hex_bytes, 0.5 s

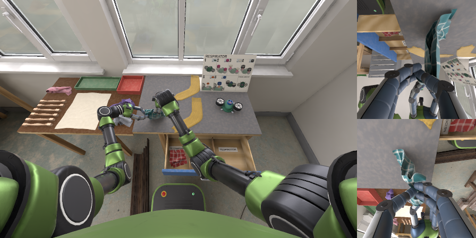R -144 665 493, -34 94 6, 4 8 -100, 0, tips 0 -8 145, 12 4 146, -12 5 147. L -218 699 472, 85 53 -1, 8 -10 99, 0, tips 0 4 145, 12 2 146, -12 -3 147. Base. Head 0 57. Camera 1601, 0 84 54, 100 0 0

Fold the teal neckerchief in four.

7D27597088457B3806FFF80080080080080080080080080070A8D676B89B9268EAFF1800800800800800800800800800800800800800800
